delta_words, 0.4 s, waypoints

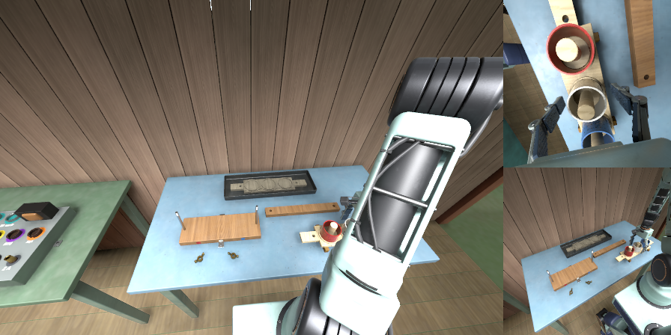R 396 660 362, 0 100 -1, -10 1 100, 103. Base. Camera 718, 0 67 74, 100 0 0

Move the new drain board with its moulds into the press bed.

R right 1 down 15 tipaway 1 B500500500
